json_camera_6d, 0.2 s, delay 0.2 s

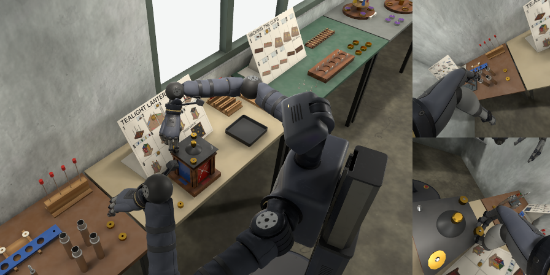R -121 37 1532, 0 71 70, -16 69 -70, 16, tips 15 31 124, 24 62 125, 6 62 125, -10 43 56, -22 42 51. L -204 222 1115, 0 71 70, 90 31 -32, 96, tips 15 12 123, 21 -106 124, 4 -106 125, -13 -107 122, -28 -104 102. Base. Camera 1287, 0 -71 -70
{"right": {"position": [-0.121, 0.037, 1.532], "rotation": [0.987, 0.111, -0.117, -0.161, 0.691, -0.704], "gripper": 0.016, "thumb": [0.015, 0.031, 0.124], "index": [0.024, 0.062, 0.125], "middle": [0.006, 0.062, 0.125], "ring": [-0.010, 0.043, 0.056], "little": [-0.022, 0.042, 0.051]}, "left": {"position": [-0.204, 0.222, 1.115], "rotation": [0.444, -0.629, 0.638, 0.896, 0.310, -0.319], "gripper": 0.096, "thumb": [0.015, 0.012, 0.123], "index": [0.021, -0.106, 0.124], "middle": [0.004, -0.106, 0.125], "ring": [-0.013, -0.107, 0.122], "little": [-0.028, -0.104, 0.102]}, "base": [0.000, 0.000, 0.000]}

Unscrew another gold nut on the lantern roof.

{"right": {"position": [-0.121, 0.035, 1.532], "rotation": [0.949, 0.219, -0.227, -0.316, 0.665, -0.677], "gripper": 0.016, "thumb": [0.015, 0.029, 0.124], "index": [0.024, 0.063, 0.125], "middle": [0.006, 0.063, 0.125], "ring": [-0.010, 0.042, 0.056], "little": [-0.021, 0.041, 0.051]}, "left": {"position": [-0.203, 0.221, 1.116], "rotation": [0.444, -0.629, 0.638, 0.896, 0.310, -0.318], "gripper": 0.096, "thumb": [0.015, 0.012, 0.123], "index": [0.021, -0.106, 0.124], "middle": [0.004, -0.106, 0.125], "ring": [-0.013, -0.107, 0.122], "little": [-0.028, -0.104, 0.102]}, "base": [0.000, 0.000, 0.000]}
